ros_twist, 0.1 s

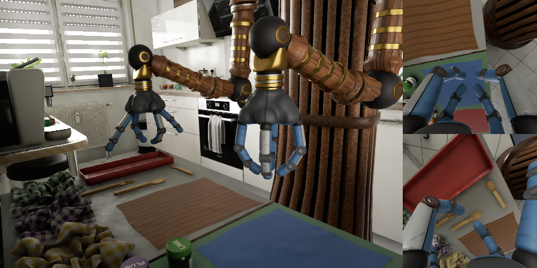R 490 -358 876, 0 0 -100, 0 100 0, 35, tips 0 -29 165, 146 0 158, 0 26 162, -146 0 158. L 498 107 880, 0 0 -100, -92 -40 0, 34, tips 0 29 176, 25 0 175, 0 -25 175, -25 0 175. Base. Camera 1019 409 1100, -70 -68 -22, -69 72 -5

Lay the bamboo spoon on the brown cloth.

right_twist: {linear: {x: 0.035, y: 0.025, z: -0.002}, angular: {x: 0.00, y: 0.00, z: 0.00}}
right_gripper: {position: 0.038}
right_thumb: {thumb_x: 0.000, thumb_y: 0.000, thumb_z: 0.000}
right_index: {index_x: 0.027, index_y: 0.000, index_z: -0.023}
right_middle: {middle_x: 0.000, middle_y: 0.058, middle_z: 0.035}
right_ring: {ring_x: -0.027, ring_y: 0.000, ring_z: -0.023}
left_twist: {linear: {x: 0.045, y: 0.035, z: 0.010}, angular: {x: -0.01, y: 0.01, z: -0.48}}
left_gripper: {position: 0.033}
left_thumb: {thumb_x: 0.000, thumb_y: -0.050, thumb_z: -0.022}
left_index: {index_x: -0.076, index_y: 0.000, index_z: -0.032}
left_middle: {middle_x: 0.000, middle_y: 0.072, middle_z: -0.032}
left_ring: {ring_x: 0.072, ring_y: 0.000, ring_z: -0.032}
cmd_vel: {linear: {x: 0.000, y: 0.000}, angular: {z: 0.00}}
